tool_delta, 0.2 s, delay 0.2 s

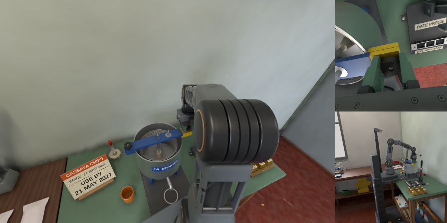R 93 484 460, 0 100 0, 95 0 32, 29. Base. Head -27 40. Camera 749, 0 64 77, 100 0 0

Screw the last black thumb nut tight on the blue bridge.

R500499499500500512510 B500500500
